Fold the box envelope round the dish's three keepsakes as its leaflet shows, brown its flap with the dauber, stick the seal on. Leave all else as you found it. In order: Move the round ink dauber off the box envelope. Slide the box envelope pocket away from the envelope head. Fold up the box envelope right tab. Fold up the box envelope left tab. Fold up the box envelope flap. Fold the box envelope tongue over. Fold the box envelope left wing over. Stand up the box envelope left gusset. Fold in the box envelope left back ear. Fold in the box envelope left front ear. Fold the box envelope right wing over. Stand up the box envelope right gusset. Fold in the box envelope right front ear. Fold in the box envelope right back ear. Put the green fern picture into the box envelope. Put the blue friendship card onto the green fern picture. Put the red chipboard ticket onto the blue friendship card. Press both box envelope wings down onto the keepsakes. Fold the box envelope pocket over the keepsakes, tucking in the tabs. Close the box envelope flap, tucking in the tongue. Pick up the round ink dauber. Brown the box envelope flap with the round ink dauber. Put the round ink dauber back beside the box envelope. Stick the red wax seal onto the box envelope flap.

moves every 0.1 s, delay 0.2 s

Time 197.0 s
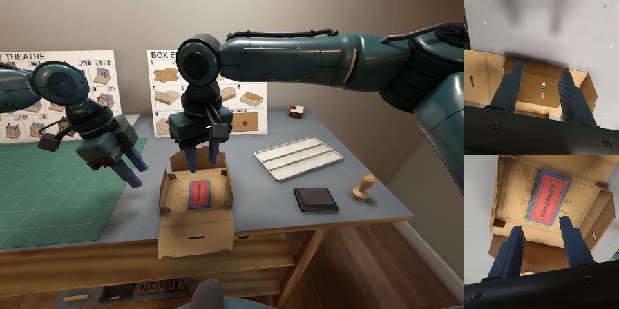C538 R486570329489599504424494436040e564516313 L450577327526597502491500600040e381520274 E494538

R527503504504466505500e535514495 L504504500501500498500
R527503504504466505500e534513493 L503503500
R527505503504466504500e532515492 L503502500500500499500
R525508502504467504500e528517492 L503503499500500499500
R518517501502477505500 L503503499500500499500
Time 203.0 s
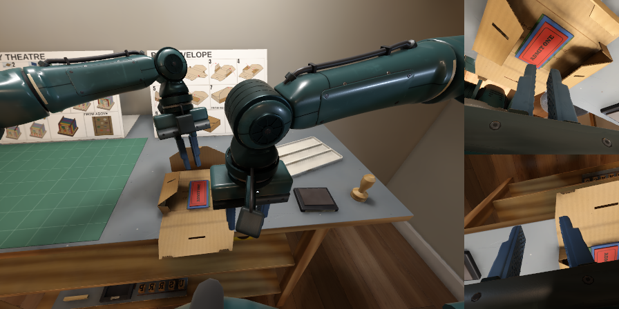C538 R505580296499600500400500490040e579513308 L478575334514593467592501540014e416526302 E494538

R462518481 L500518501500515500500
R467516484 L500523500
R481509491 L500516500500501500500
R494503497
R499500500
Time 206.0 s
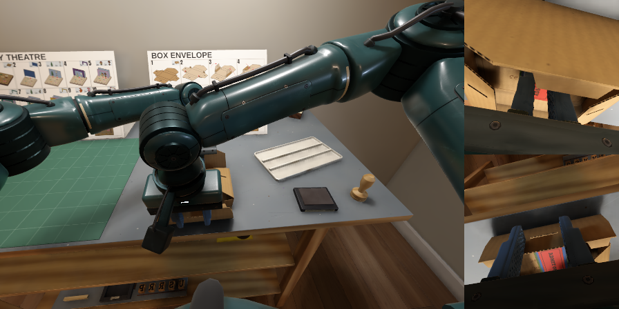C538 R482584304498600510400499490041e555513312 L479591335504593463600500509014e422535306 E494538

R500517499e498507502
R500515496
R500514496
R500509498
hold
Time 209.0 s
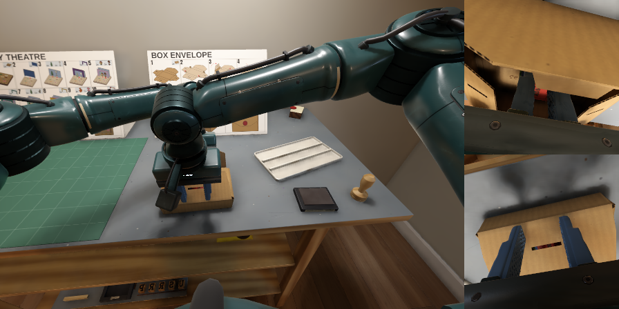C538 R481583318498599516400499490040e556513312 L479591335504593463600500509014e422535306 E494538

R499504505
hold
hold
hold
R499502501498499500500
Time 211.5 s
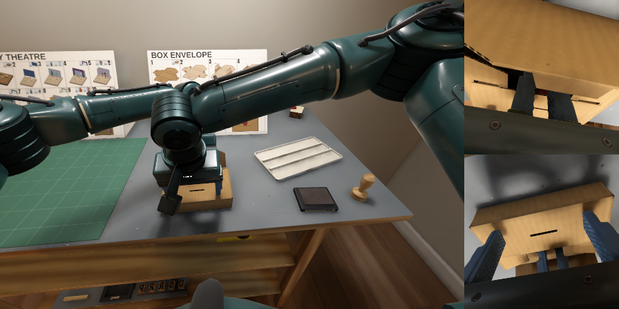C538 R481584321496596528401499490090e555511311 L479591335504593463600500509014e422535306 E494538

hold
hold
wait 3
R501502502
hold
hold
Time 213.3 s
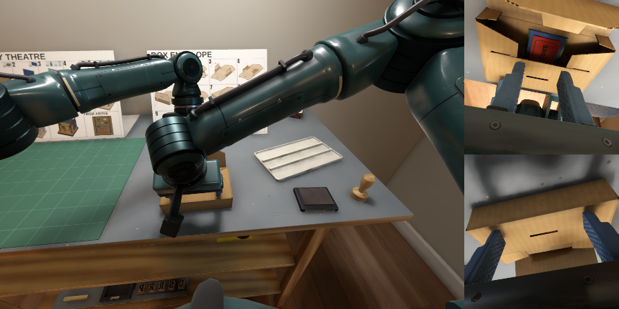C538 R481585321496591541401500490090e552508310 L479575338503595468600500509040e423528305 E494538

L493494543516500502500e509491500
L494507543514500502500
L496520535512500502500
L498536521507500501500
L499546507
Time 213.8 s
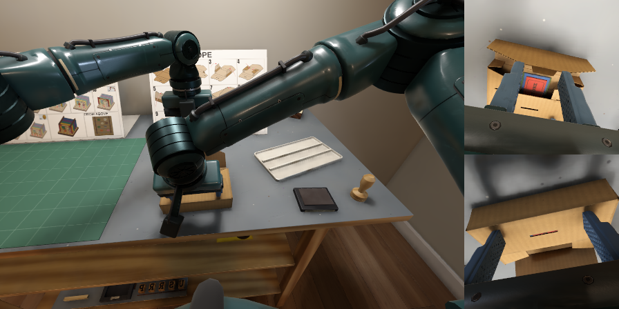C538 R481585321496591541401500490090e552508310 L476572357501600496599500510040e426522304 E494538

L499546500e495518502
R500508500 L500539499501500500500
L501523495502500500500
L501509491503500500500
L501504491503500500500
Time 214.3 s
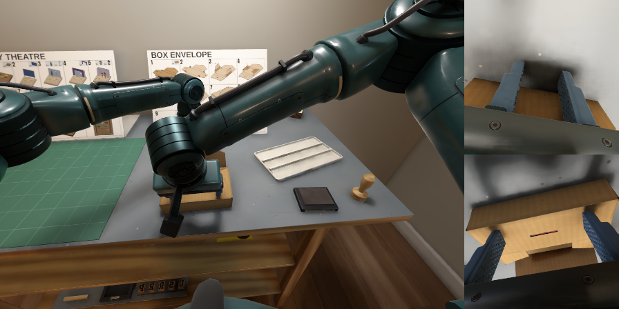C538 R481585321496591541401500490090e552508310 L476593359500600501599500510040e425531306 E494538

L501505492
hold
hold
hold
L502503496
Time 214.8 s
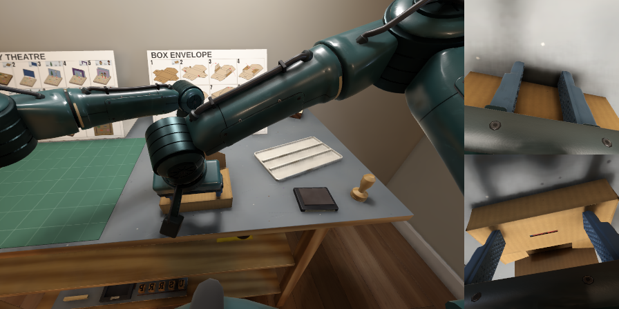C538 R481585321496591541401500490090e552508310 L476594356500600505600500510040e421531305 E494538

L503502495
L503499496
L503496497
L503493497498501500500
L502492496497501500500
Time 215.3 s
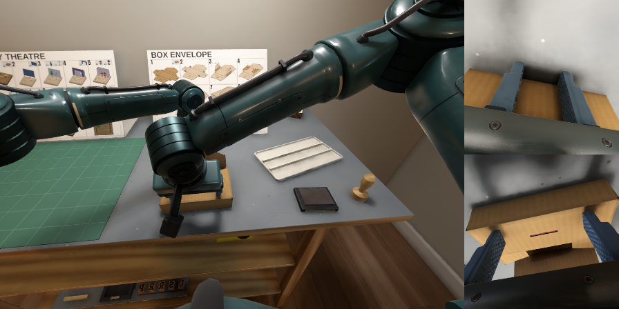C538 R481585321496591541401500490090e552508310 L477593355500600505599500510040e421530304 E494538

L502492494496500499500
L502492493496500499500
L502494491493500499500
L502496490490500499500
L502500489486500498500
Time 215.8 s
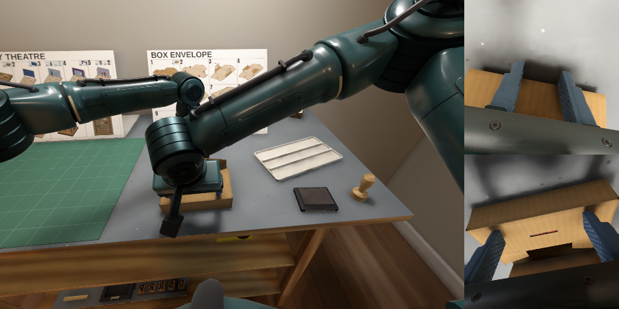C538 R481585321496591541401500490090e552508310 L477589353500600501600500510040e421529304 E494538

L502501489482500498500
L502501490479500497500e522509507
L502501492477500497500
L501501494479500497500
L501501495482500498500
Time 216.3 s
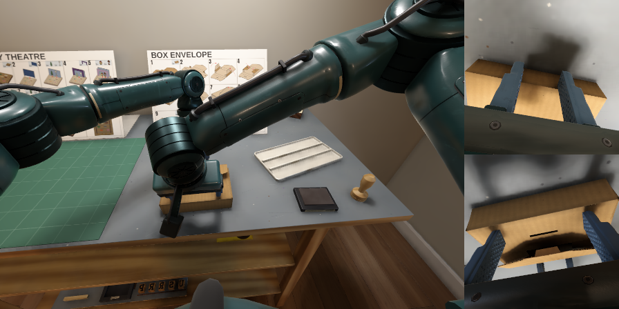C538 R481585321496591541401500490090e552508310 L478588348503595470599500510040e427532306 E494538

L501500497489500499500
hold
hold
hold
L500496501502500500500
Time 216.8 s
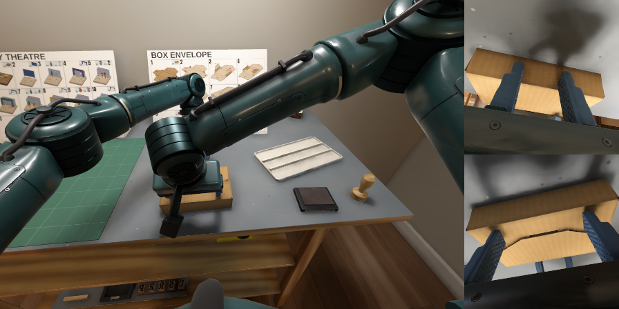C538 R481585321496591541401500490090e552508310 L478588347505587451600500510040e440538308 E494538

L499491501504500500500
L499493499506500501500
L500498496508500501500
L501501494509500501500
L501501494510500501500e478489495
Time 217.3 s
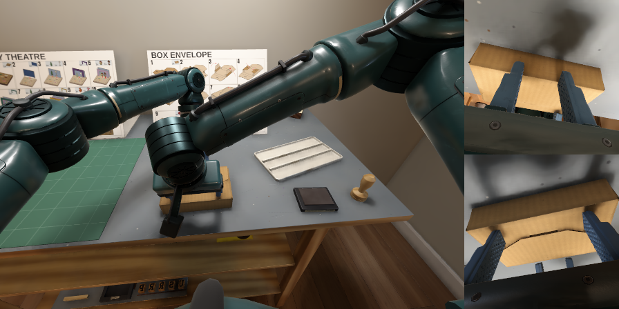C538 R481585321496591541401500490090e552508310 L478585346504590457600500510040e435535308 E494538

L501501495513500501500e477485493
L501503496517500502500e476487492
L500504498518500502500e478490492
L500505498517500502500e481491492
L500505499514500502500e487493494
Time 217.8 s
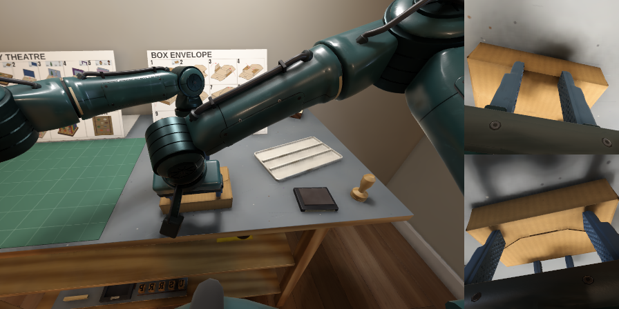C538 R481585321496591541401500490090e552508310 L478585344502599483600500509040e422528305 E494538

L500506499509500501500e492496496
L500506499504500500500
hold
L500506499
hold
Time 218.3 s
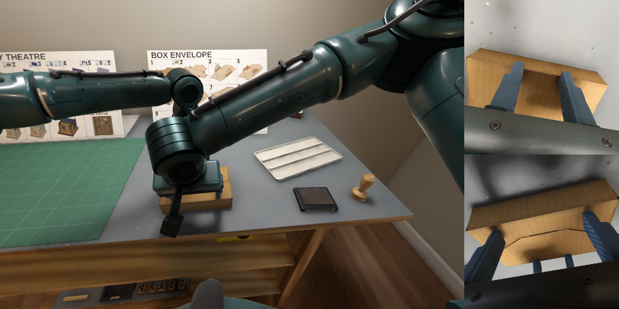C538 R481585321496591541401500490090e552508310 L478585344500600504600499509040e415524302 E494538

hold
R500500501 L500499499
R500493501499500500462 L500492499498499500470
R500489501 L500483499497493497500
R500488500 L499479497496486494500
R500488500 L495485492493479491500
R502487499499500501500 L491491487490473488500e475502489
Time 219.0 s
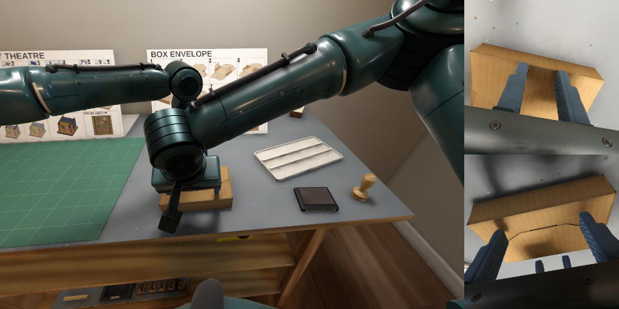C538 R481582321496591540401500490078e553507309 L478581343502600501599498514027e415523301 E494538

R506488497498500500500 L487495484489471487500e469504485
R509491494 L486497483490471487500e465507481
R511493493498500500500 L485498483490470486500e464509478
R513494493498500500500 L486498484489470486500
R514496493 L487498485489471487500
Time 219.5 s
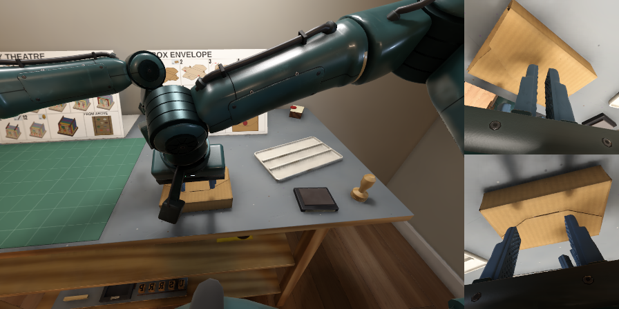C538 R483576320496592539401500490052e557504308 L473576336525596491578485560010e401525294 E494538

R513498493498500500500 L486498485489471487500
R513498492 L485497485490471487500
R513498492498500499500 L485497486490470487500e470509463
R512497494 L486497486489471487500e473507461
R510498495 L486498488490473487500e477507461
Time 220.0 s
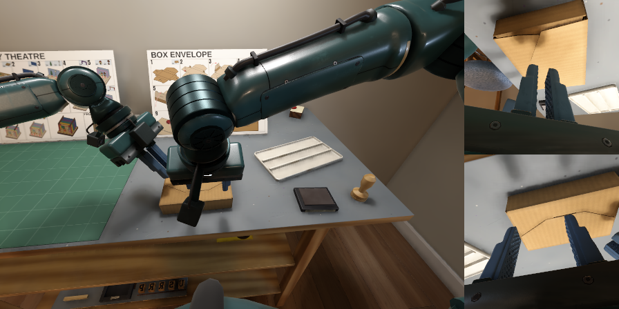C538 R490574315495593536401499489052e565503306 L465574327553585495529488595010e382531278 E494538

R506499497499501500500 L491499493494484492500e487505476
R502500499 L497499498498495498500
L500501500
hold
hold
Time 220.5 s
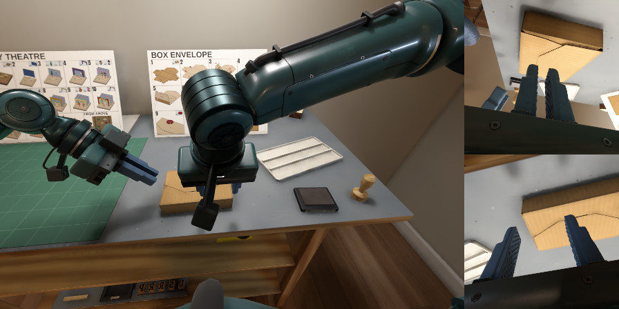C538 R495573313496594534400499490052e569503305 L460573322567574507490500599010e372534264 E494538

hold
R500500500
R500499499
hold
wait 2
R516494506502496501500 L501501499500500499500
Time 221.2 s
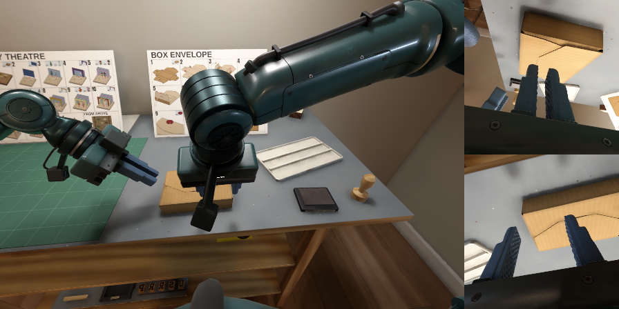C538 R495573313496594534400499490052e569503305 L460573322566575507490500600010e372534264 E494538

R533487512505492502500e547500487 L502501499
R542484515506490503500e559504481 L503501499500500499500
R542483516506490503500e561511477 L502502499500500498500
R542483516506491503500e561516473 L502503499
R543483515506491503500 L503503498501500498500
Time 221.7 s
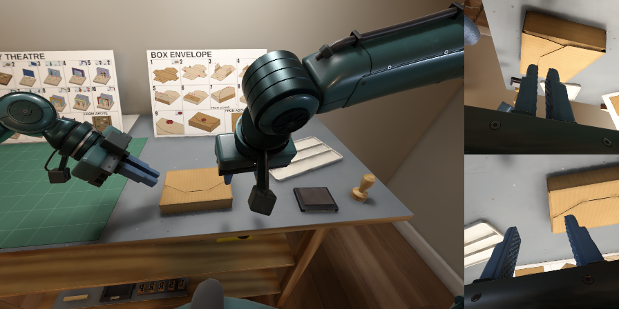C538 R509567318488591540402497478052e586503300 L460574322568573507490500600010e372534264 E494538

R543483515506490503500 L503503498501500498500
R543484515506490503500 L503503498500500498500
R544487513506490503500 L503503498500500498500
R545490511507490503500 L503503497500500498500
R546500504507490503500 L504503498500499498500
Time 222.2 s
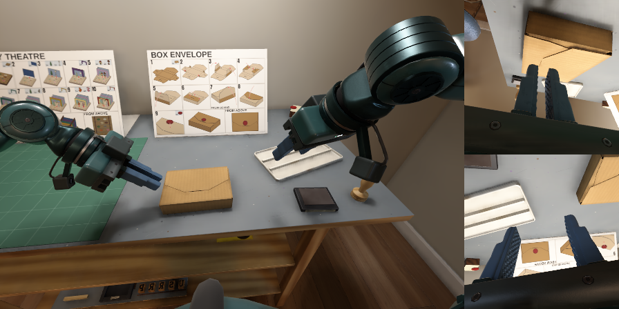C538 R532558325474585546409494460052e616517282 L462575321570571507490500600010e372535263 E494538

R546509497507490502500 L503503498500499498500
R545514494507490502500 L503503498500500498500
R544516492506490503500 L503502498501500498500
R544516492506490503500e504538445 L503502498501500498500
R545516492506490503500e498537451 L502503498500500498500
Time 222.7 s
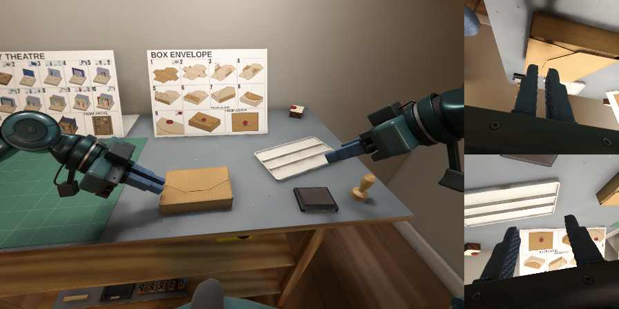C538 R557561325460576550419495442052e632539253 L464577320573568508489500599010e371537262 E494538

R544516492506490503500 L502502499500500498500
R543516491506490502500 L502502499500500498500
R542515491506491502500 L502502499
R537514493505492502500e492517480 L502502499500500499500
R522508496503495501500
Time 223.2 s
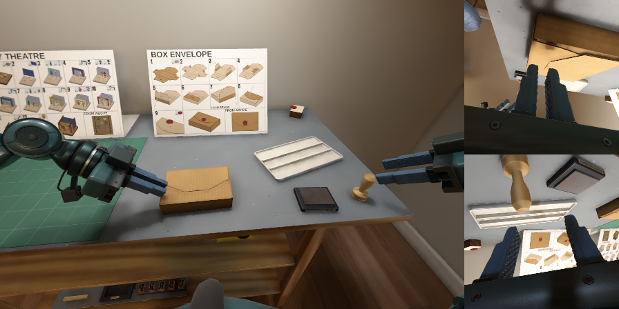C538 R581569320446567550431498428052e631557226 L465578319575565508489500599010e371538261 E494538

R507502499501498500500
R500500500
hold
R499501501 L500501500
R492508507 L501508501
R484516513 L502515501
